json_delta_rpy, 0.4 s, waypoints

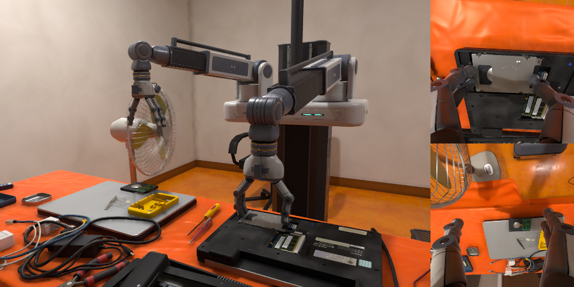R 556 -372 220, 0 0 -100, 0 100 0, 126, tips 0 -75 146, 12 74 147, -12 74 147. L 714 136 40, 1 -1 -100, -3 100 -1, 88, tips 0 53 145, 12 -52 147, -12 -52 147. Camera 1336 378 346, -84 -50 -20, -50 86 -3

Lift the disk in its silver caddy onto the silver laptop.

{"right": {"position": {"x": 1.4, "y": 0.5, "z": -1.1}}, "left": {"position": {"x": -0.9, "y": 0.3, "z": -7.2}, "rotation": {"roll": 0.5, "pitch": 0.3, "yaw": 0.5}, "grip": 0.63, "thumb": {"thumb_x": 0.0, "thumb_y": -4.9, "thumb_z": -0.3}, "index": {"index_x": 0.0, "index_y": -0.9, "index_z": 0.3}, "middle": {"middle_x": 0.0, "middle_y": 0.7, "middle_z": -0.2}}}
